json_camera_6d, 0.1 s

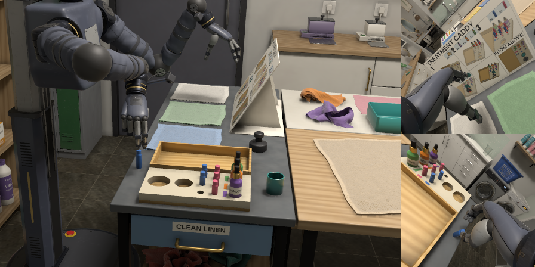R -172 23 1517, -2 95 31, 8 31 -95, 31, tips 15 24 124, 24 70 125, 6 70 125, -10 40 66, -21 39 60. L 80 -292 2018, -4 93 38, -99 -8 9, 96, tips 15 12 123, 21 -106 124, 4 -106 125, -13 -107 122, -28 -104 102. Base. Camera 689, 4 -93 -38
{"right": {"position": [-0.172, 0.023, 1.517], "rotation": [0.997, -0.006, 0.083, 0.080, 0.312, -0.947], "gripper": 0.031, "thumb": [0.015, 0.024, 0.124], "index": [0.024, 0.070, 0.125], "middle": [0.006, 0.070, 0.125], "ring": [-0.010, 0.040, 0.066], "little": [-0.021, 0.039, 0.060]}, "left": {"position": [0.080, -0.292, 2.018], "rotation": [-0.113, 0.371, -0.922, -0.993, -0.077, 0.090], "gripper": 0.096, "thumb": [0.015, 0.012, 0.123], "index": [0.021, -0.106, 0.124], "middle": [0.004, -0.106, 0.125], "ring": [-0.013, -0.107, 0.122], "little": [-0.028, -0.104, 0.102]}, "base": [0.000, 0.000, 0.000]}

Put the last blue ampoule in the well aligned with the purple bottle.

{"right": {"position": [-0.179, 0.032, 1.527], "rotation": [0.997, 0.004, 0.081, 0.076, 0.317, -0.945], "gripper": 0.031, "thumb": [0.015, 0.024, 0.124], "index": [0.024, 0.070, 0.125], "middle": [0.006, 0.070, 0.125], "ring": [-0.010, 0.040, 0.066], "little": [-0.021, 0.039, 0.059]}, "left": {"position": [0.081, -0.292, 2.018], "rotation": [-0.113, 0.371, -0.922, -0.993, -0.077, 0.090], "gripper": 0.096, "thumb": [0.015, 0.012, 0.123], "index": [0.021, -0.106, 0.124], "middle": [0.004, -0.106, 0.125], "ring": [-0.012, -0.107, 0.122], "little": [-0.028, -0.104, 0.102]}, "base": [0.000, 0.000, 0.000]}
